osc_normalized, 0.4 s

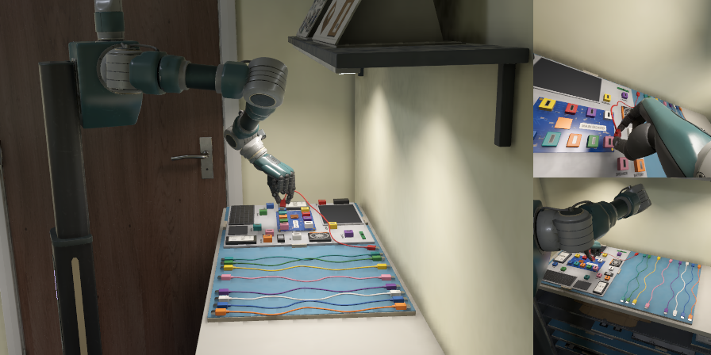R 480 -128 110, 8 2 -100, 72 -70 4, 4, tips 15 34 124, 16 60 126, 6 45 63, -10 43 56, -22 42 51. Camera -209 -1780 593, 35 91 -23, 93 -37 -3

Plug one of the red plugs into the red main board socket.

[0.247, 0.138, -0.010, 0.212, -0.168, 0.354, 1.00, 0.006, 0.045, -0.018, 0.008, -0.042, -0.021, 0.000, 0.000, 0.000, 0.000, 0.000, 0.000, 0.000, 0.000, 0.000]
